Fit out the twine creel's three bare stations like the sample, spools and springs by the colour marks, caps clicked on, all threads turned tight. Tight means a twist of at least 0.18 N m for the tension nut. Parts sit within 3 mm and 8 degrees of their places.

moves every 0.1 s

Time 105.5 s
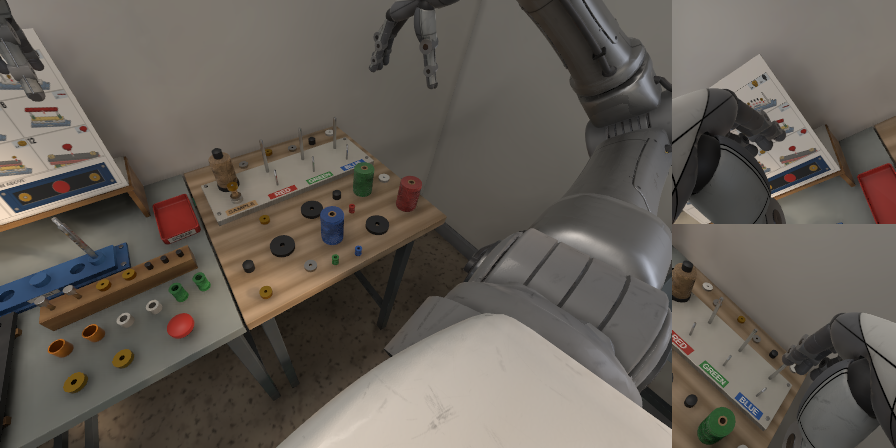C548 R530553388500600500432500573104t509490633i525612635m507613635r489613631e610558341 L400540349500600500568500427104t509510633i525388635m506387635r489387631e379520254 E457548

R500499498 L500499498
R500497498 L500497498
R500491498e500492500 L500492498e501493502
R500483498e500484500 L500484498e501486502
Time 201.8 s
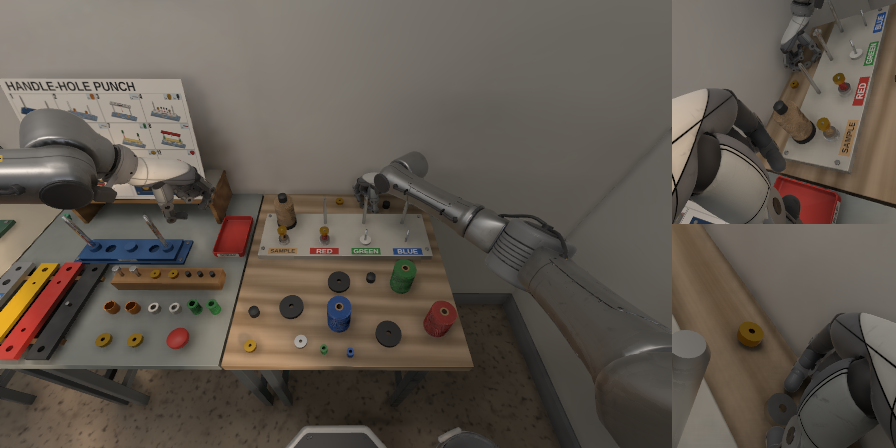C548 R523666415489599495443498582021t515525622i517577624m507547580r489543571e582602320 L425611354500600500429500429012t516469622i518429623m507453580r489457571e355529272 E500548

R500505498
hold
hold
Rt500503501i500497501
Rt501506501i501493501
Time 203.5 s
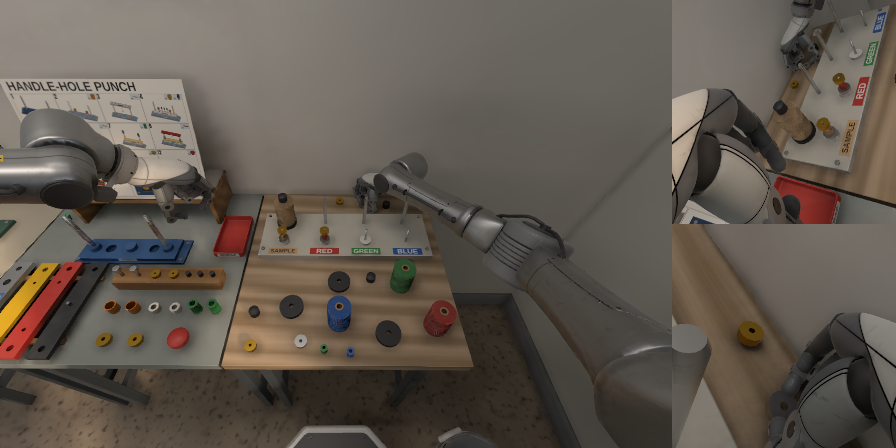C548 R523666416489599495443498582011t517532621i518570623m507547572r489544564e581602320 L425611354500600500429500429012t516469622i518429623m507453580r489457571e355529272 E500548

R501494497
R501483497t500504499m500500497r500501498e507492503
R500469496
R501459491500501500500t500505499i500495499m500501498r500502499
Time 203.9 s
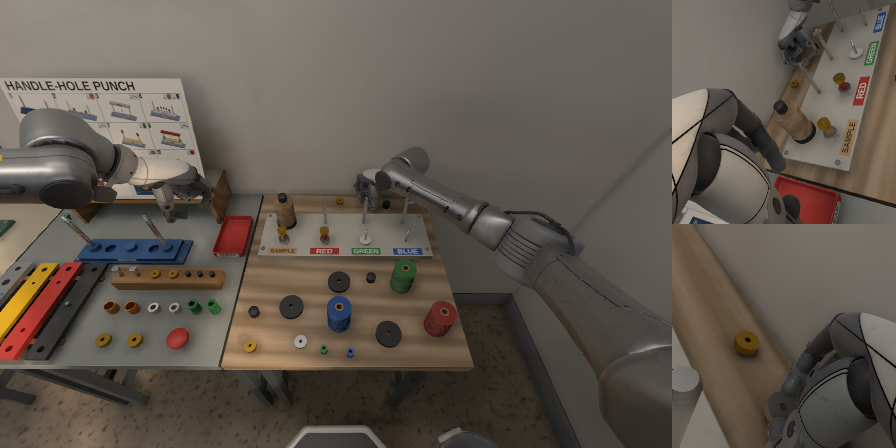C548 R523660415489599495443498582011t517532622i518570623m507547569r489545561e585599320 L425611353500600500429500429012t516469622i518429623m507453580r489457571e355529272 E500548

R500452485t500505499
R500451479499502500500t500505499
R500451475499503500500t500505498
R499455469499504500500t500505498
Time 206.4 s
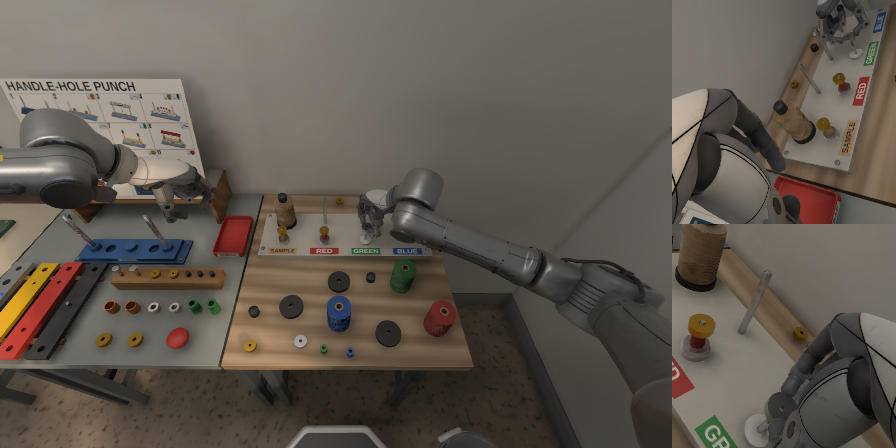C548 R521648376489599495458500591011t516531622i518570624m507547573r489545565e608609302 L425610354500600500429500429012t516469622i518429623m507453580r489457571e355529272 E500548

R501505499
R501506499
R501508499
R501510499
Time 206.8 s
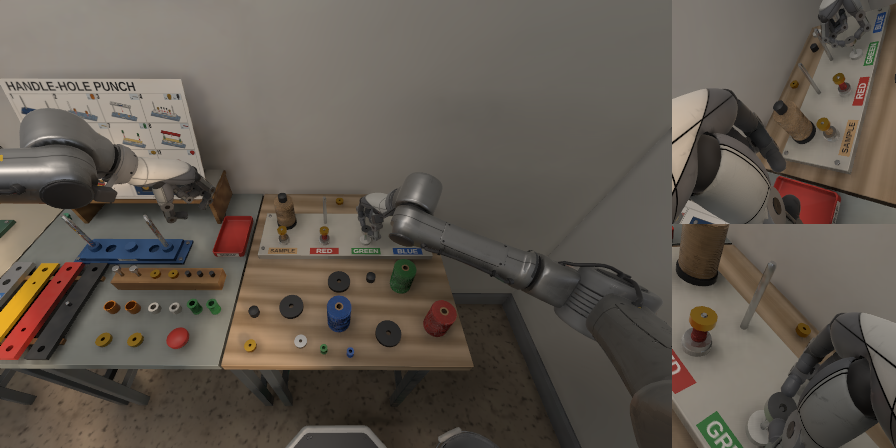C548 R521650376489599495458500591012t516531622i518570624m507547573r489545565e608610301 L425610354500600500429500429012t516469622i518429623m507453580r489457571e355529272 E500548

R501513499
R501515499
R501517499
R501513499
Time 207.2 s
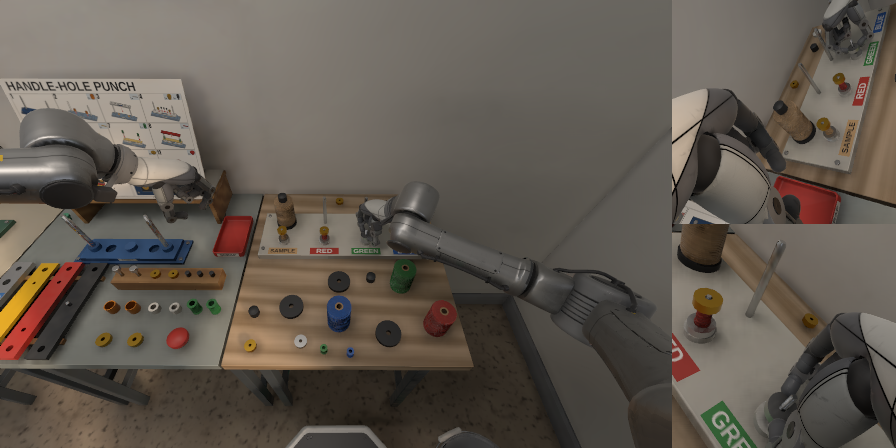C548 R521657376489599495458500591012t516531622i518570624m507547573r489545565e607613299 L425610354500600500429500429012t516469622i518429623m507453580r489457571e355529272 E500548

R500508499
R500504499
Rt500502499i500498499
Rt500501500i500499500
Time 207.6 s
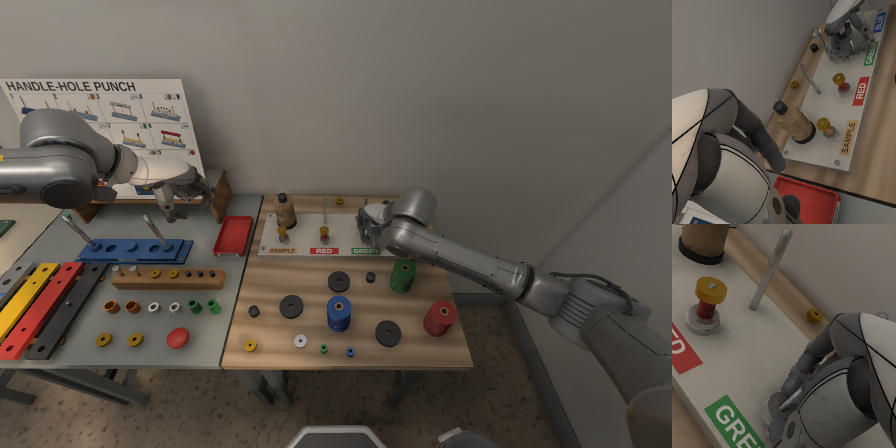C548 R521659376489599495458500591013t516530622i518570624m507547573r489545565e606614299 L425611354500600500429500429012t516469622i518429623m507453580r489457571e355529272 E500548

R501499499t500499500i500501500
hold
Rt500499500i500501500
Rt500499500i500501500
Rt499497500i499503500
Rt499494500i499504500
Rt499496500i499504500m500500502r500499502
Rt500498500m500500505r500499504
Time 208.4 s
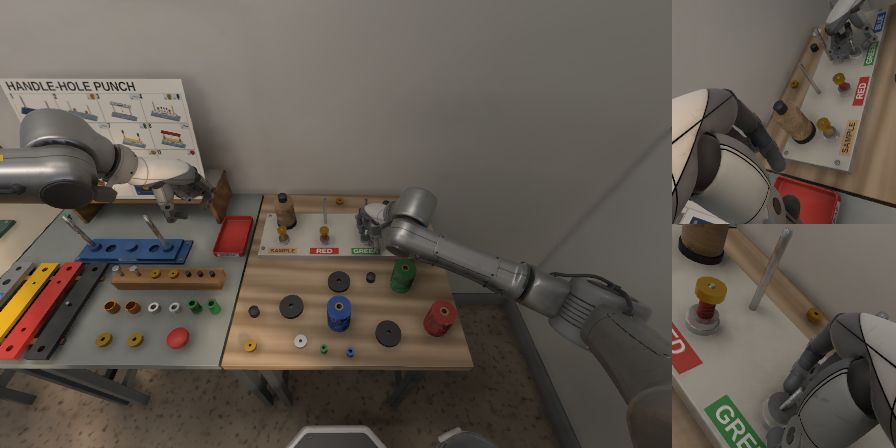C548 R521659376489599495458500591021t515525622i517575624m507547574r489544566e606614299 L425610354500600500429500429012t516469622i518429623m507453580r489457571e355529272 E500548

R501496499m500500505r500499504
R501487499m500500504r500499503
R500478499t500502500i500497500m500500503r500499503
R499472497500499500500t501505500i501495500r500500502e505485510
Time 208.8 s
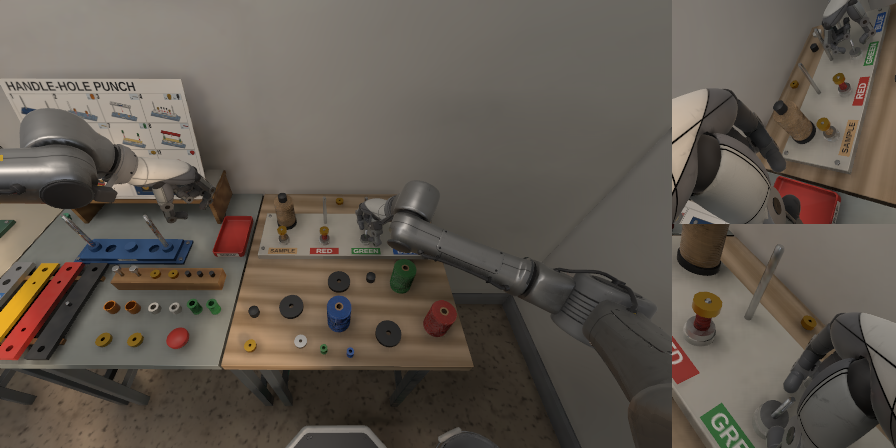C548 R521653376489599495458500591019t516526622i517574624m507547579r489543571e607612300 L425610354500600500429500429012t516469622i518429623m507453580r489457571e355529272 E500548

R498471492500497500500
R495473483500491500500t500501500i500498499
R491477473499486500500t500504499i500495498m500500498r500500498
R488480467499483500500t500501500i499500500m500500501r500500499
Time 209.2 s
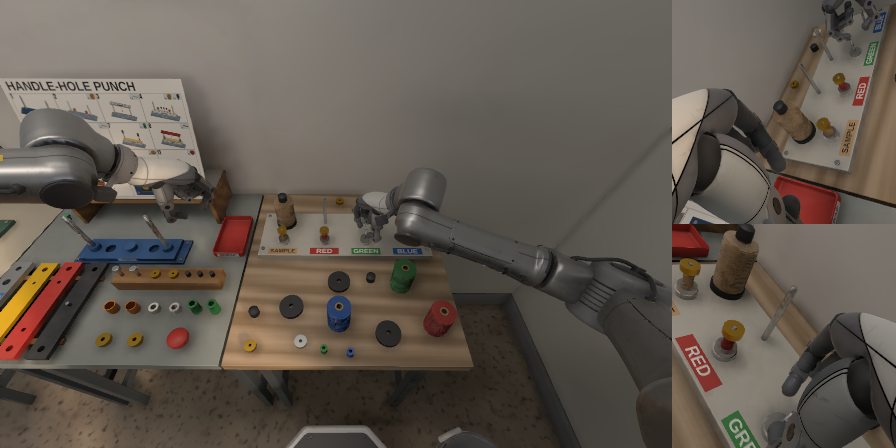C548 R518643368490599494446500584012t516530622i518570623m507547579r489544571e611606302 L425610354500600500429500429012t516469622i518429623m507453580r489457571e355529272 E500548

R487483463499482500500i500501501m500500501r500500501
R487486462499481500500r500500501
R486488462499480501500
R486490463499480501500
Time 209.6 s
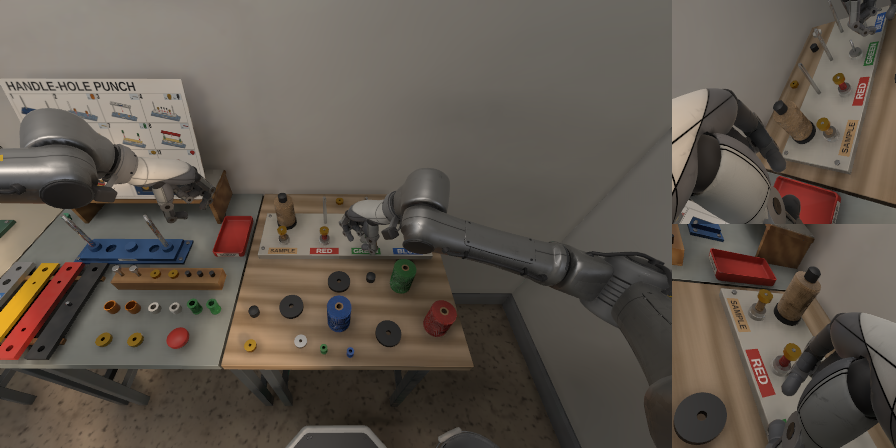C548 R512638353492599491425500566013t516530622i518572624m507547580r489544571e614602302 L425610354500600500429500429012t516469622i518429623m507453580r489457571e355529272 E500548

R486491462499481500500
R486493462499481500500
R486494462499480500500
R487496462499480501500
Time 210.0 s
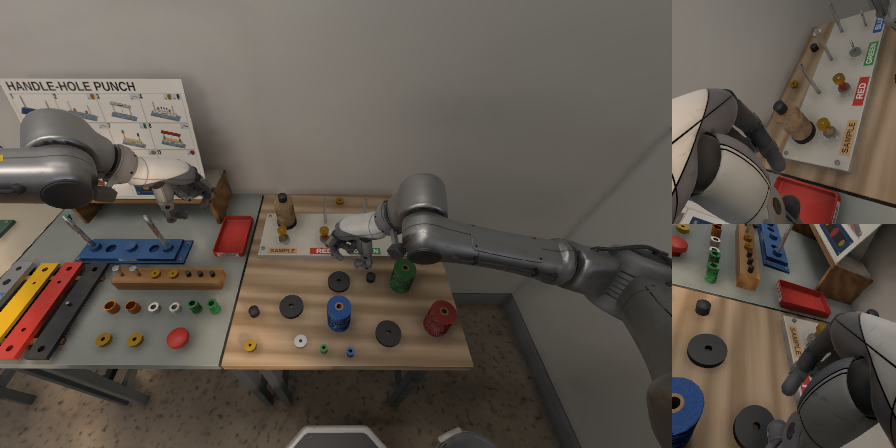C548 R507635338495599489410500544013t516530622i518572624m507547580r489544571e615599304 L425610354500600500429500429012t516469622i518429623m507453580r489457571e355529272 E500548

R487497461499481501500
R486499461499481500500
R486501462499481500500
R486503462499480500500
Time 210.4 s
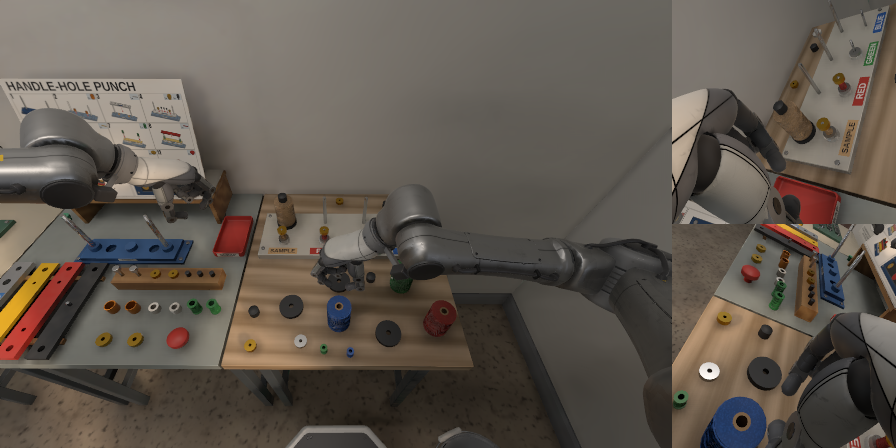C548 R501635322498599488402500519013t516530622i518572624m507547580r489544571e613598307 L425610354500600500429500429012t516469622i518429623m507453580r489457571e355529272 E500548

R486507462498480500500
R486511462499481500500
R487517464499482501500
R489523468499485501500
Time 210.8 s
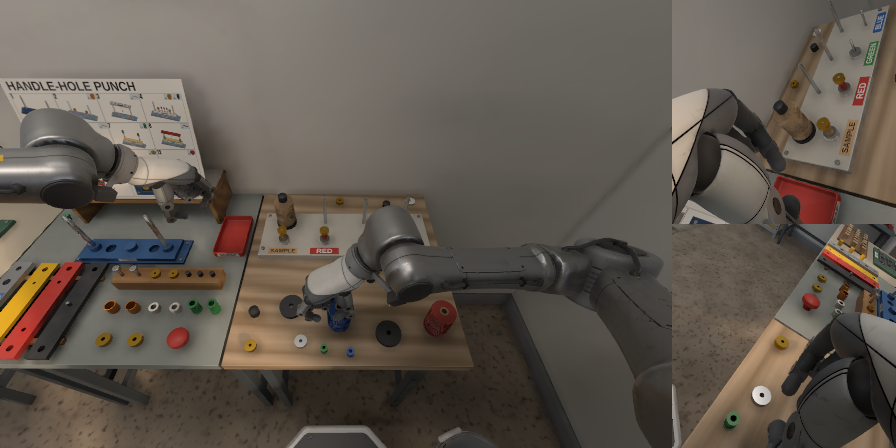C548 R496640309501599487400501495013t516530622i518572624m507547580r489544571e607600309 L425611354500600500429500429012t516469622i518429623m507453580r489457571e355529272 E500548

R492529476499488500500
R496534485500493500500
R499535493500497500500
R500530497
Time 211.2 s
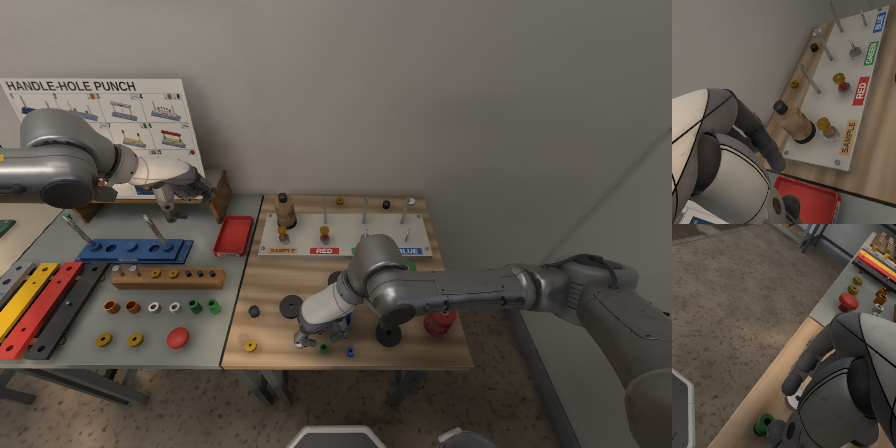C548 R494653302503599486401501483013t516530622i518572624m507547580r489544571e604607306 L425610354500600500429500429012t516469622i518429623m507453580r489457571e355529272 E500548

R500520499
R501510498
hold
hold
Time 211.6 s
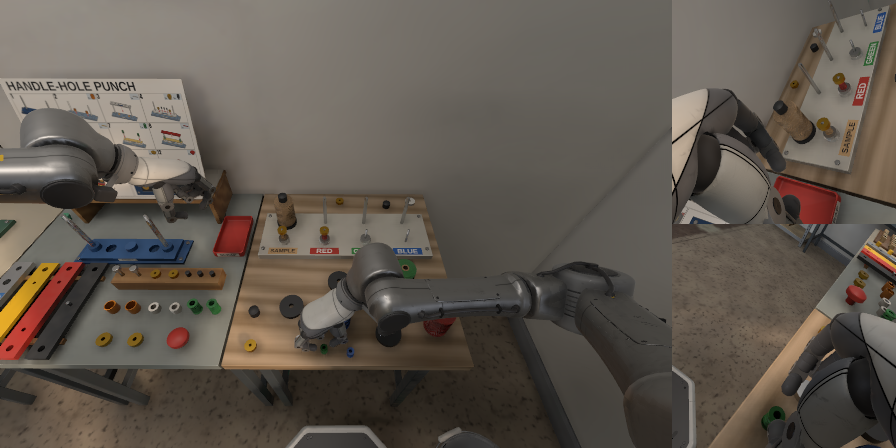C548 R494659302503599486401501483013t516530622i518572624m507547580r489544571e603610304 L425610354500600500429500429012t516469622i518429623m507453580r489457571e355529272 E500548

R501503500500500501500
R501508501500499501500
R501510500
R500509499
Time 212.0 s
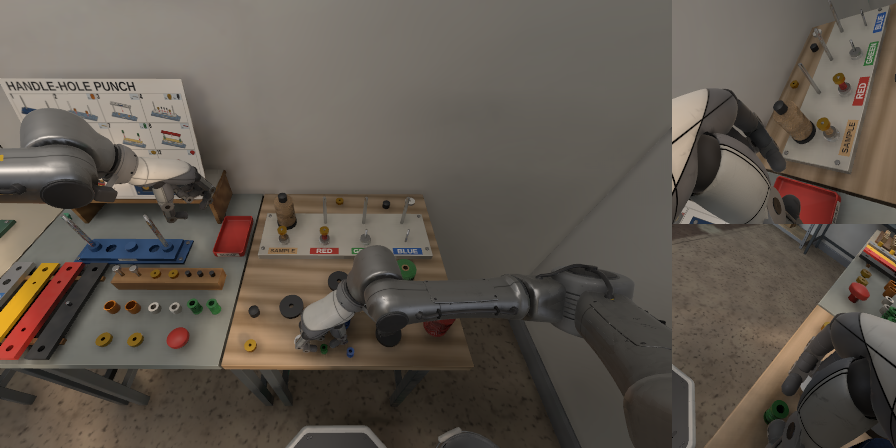C548 R494662302502599486402500482013t516530622i518572624m507547580r489544571e603611304 L425611354500600500429500429012t516469622i518429623m507453580r489457571e355529272 E500548

R500508499
R501506499
hold
R501500499
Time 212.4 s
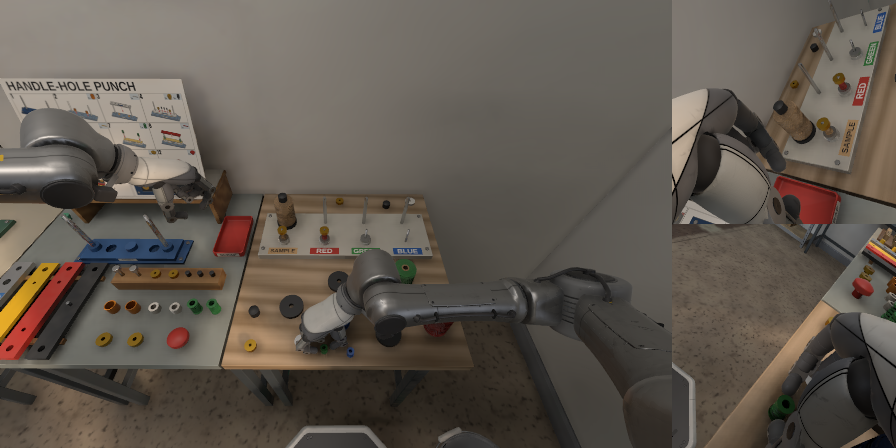C548 R494664303502599486402500482013t516530622i518572624m507547580r489544571e603612303 L425610354500600500429500429012t516469622i518429623m507453580r489457571e355529272 E500548

hold
Rt500503500i500496500
R501500499t501504500i501495500
Rt501504500i501495500
Rt501504501i501495500
